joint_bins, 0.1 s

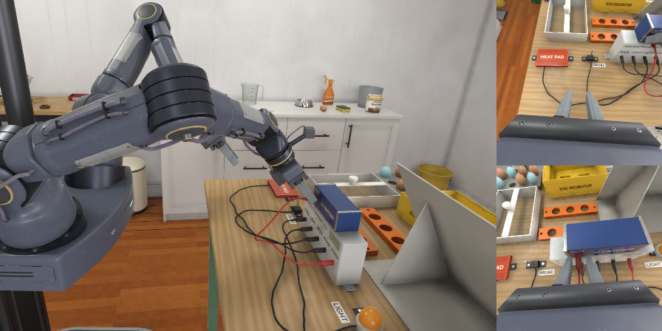R joints 4 63 45 85 78 -53 74, 631 16 141, 62 8 -78, 13 -99 0, 26. L joints 41 28 55 134 70 -45 97, 440 210 156, 63 4 -78, 6 -100 0, 26. Torso joints 523. Base. Camera 430 -759 524, 5 93 -37, 100 -3 6

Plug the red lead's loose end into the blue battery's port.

129 122 130 134 130 126 130 60 128 128 128 128 128 128 128 59 128 128 128 128
